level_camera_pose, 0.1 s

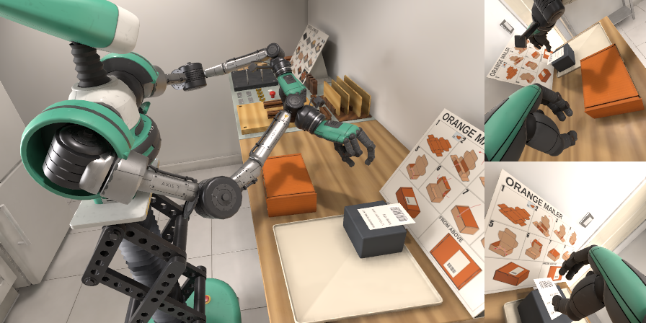R 251 475 690, 38 88 -30, 70 -48 -53, 33, tips 15 23 124, 24 71 125, 6 71 125, -10 40 66, -21 39 60. L 114 475 1014, 2 100 -6, -39 6 92, 23, tips 15 -28 124, 24 -66 126, 6 -66 126, -10 -40 66, -22 -39 60. Base. Camera 1549, -6 54 84, 99 12 0
R563619423538588470570452447033t500500500i500500500m500500500r500500500l500500500 L529619503502600494461506592023t500500500i500500500m500500500r500500500l500500500 B500500500

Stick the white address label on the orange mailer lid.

R567618420537587468566451443034i501500500m500499500 Li500500499
